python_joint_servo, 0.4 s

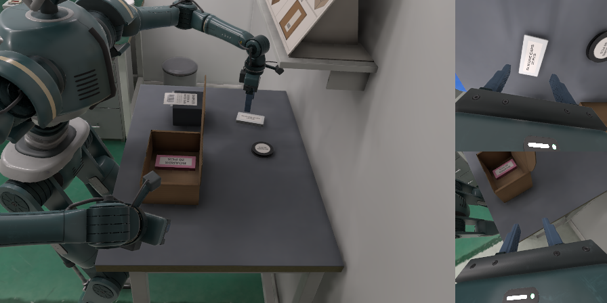R joints 36 90 -41 113 -52 67 -71, 367 -300 991, 7 67 -74, 99 -10 0, 46. L joints 73 63 -79 89 -97 86 26, 478 383 900, -1 0 -100, 0 -100 0, 80. Torso joints 400. Base. Camera 566 -784 1605, -10 77 -63, 98 19 8
right.servo_j([0.626, 1.569, -0.724, 1.972, -0.910, 1.169, -1.243])
right.gripper.move(0.046)
left.servo_j([1.276, 1.100, -1.378, 1.562, -1.698, 1.507, 0.450])
left.gripper.move(0.080)
torso.move(0.400)
base.move(0.000, 0.000, 0.000)

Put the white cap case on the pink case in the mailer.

left.servo_j([1.268, 1.071, -1.381, 1.514, -1.709, 1.492, 0.450])
